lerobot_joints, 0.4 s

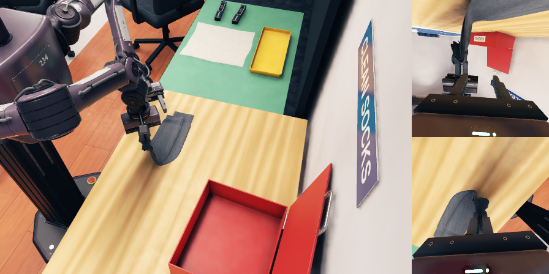R joints 114 -2 -111 102 -64 19 65, 373 72 110, 0 0 -100, -78 -62 0, 7. L joints 64 93 -127 130 37 28 -129, 372 170 144, 62 -78 1, 78 62 0, 56. Torso joints 682. Base. Camera 755 -529 961, -18 61 -77, 96 28 0
{"right_j1.pos": 114.4, "right_j2.pos": -1.6, "right_j3.pos": -111.3, "right_j4.pos": 102.1, "right_j5.pos": -63.6, "right_j6.pos": 19.0, "right_j7.pos": 65.4, "right_grip.pos": 7, "left_j1.pos": 64.4, "left_j2.pos": 92.9, "left_j3.pos": -127.4, "left_j4.pos": 130.2, "left_j5.pos": 36.8, "left_j6.pos": 27.7, "left_j7.pos": -128.8, "left_grip.pos": 51, "t1.pos": 681.5, "forward.pos": 0.0, "left.pos": 0.0, "turn_left.pos": 0.0}

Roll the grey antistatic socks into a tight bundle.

{"right_j1.pos": 119.5, "right_j2.pos": -6.4, "right_j3.pos": -108.9, "right_j4.pos": 89.0, "right_j5.pos": -67.9, "right_j6.pos": 29.2, "right_j7.pos": 57.9, "right_grip.pos": 4, "left_j1.pos": 64.4, "left_j2.pos": 93.0, "left_j3.pos": -127.4, "left_j4.pos": 130.3, "left_j5.pos": 36.7, "left_j6.pos": 27.6, "left_j7.pos": -128.9, "left_grip.pos": 51, "t1.pos": 681.3, "forward.pos": 0.0, "left.pos": -0.1, "turn_left.pos": 0.0}
